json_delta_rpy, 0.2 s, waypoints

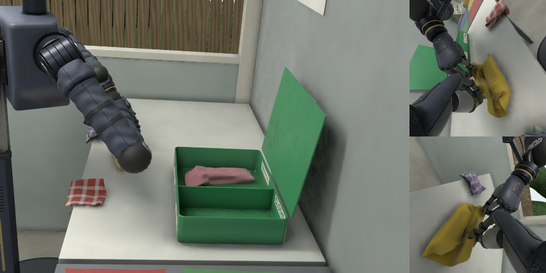R 352 -40 91, 46 -10 -88, 21 98 0, 0, tips 9 48 123, 22 46 124, 4 61 125, -13 50 122, -27 52 109. L 374 69 91, 43 -3 -90, 7 100 0, 0, tips 16 -47 123, 21 -60 124, 4 -53 126, -13 -52 122, -27 -54 109. Base. Camera -294 -1586 832, 49 78 -39, 86 -50 8

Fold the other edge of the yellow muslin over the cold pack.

{"right": {"position": {"x": -35.9, "y": 8.6, "z": -14.6}, "rotation": {"roll": -1.7, "pitch": -7.7, "yaw": 0.0}, "thumb": {"thumb_x": 8.2, "thumb_y": 16.8, "thumb_z": -6.9}, "index": {"index_x": -2.1, "index_y": -7.9, "index_z": -3.6}, "middle": {"middle_x": 0.1, "middle_y": -2.7, "middle_z": -1.5}, "ring": {"ring_x": 0.0, "ring_y": -0.1, "ring_z": 0.0}, "little": {"little_x": 0.0, "little_y": -0.1, "little_z": 0.0}}, "left": {"position": {"x": -32.7, "y": 8.0, "z": -15.3}, "rotation": {"roll": -0.4, "pitch": -7.2, "yaw": -1.6}, "thumb": {"thumb_x": 0.4, "thumb_y": -15.4, "thumb_z": -7.0}, "index": {"index_x": -0.8, "index_y": 7.4, "index_z": -1.8}, "middle": {"middle_x": 0.4, "middle_y": 6.6, "middle_z": -3.1}, "ring": {"ring_x": 0.0, "ring_y": -0.4, "ring_z": 0.1}, "little": {"little_x": -0.1, "little_y": 0.0, "little_z": 0.0}}, "base": {"forward": -0.1, "left": 0.0, "turn_left": 0.0}}
